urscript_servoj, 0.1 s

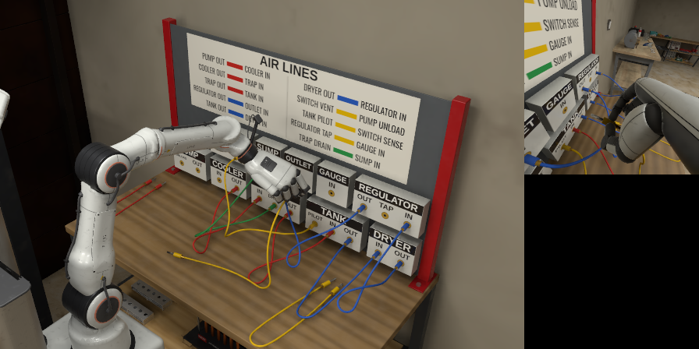R joints 2 9 97 -68 67 102, 689 -171 285, 46 -7 -88, -4 -100 6, 0, tips 26 52 155, 27 80 157, 9 64 89, -14 62 79, -31 59 72. Torso joints 439. Base. Camera -508 -981 1251, 67 52 -53, 62 -79 0
servoj([0.0397, 0.1490, 1.6971, -1.1882, 1.1768, 1.7819])
rq_move(255)
set_thumb([0.026, 0.052, 0.155])
set_index([0.027, 0.080, 0.157])
set_middle([0.009, 0.064, 0.089])
set_ring([-0.014, 0.062, 0.079])
set_little([-0.031, 0.059, 0.072])
set_torso([0.439])
set_base([0.000, 0.000, 0.0000])

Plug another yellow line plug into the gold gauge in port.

servoj([0.0936, 0.2691, 1.6175, -1.1527, 1.1239, 1.8092])
set_thumb([0.028, 0.067, 0.147])
set_index([0.029, 0.066, 0.149])
set_ring([-0.015, 0.061, 0.079])
set_little([-0.030, 0.059, 0.073])
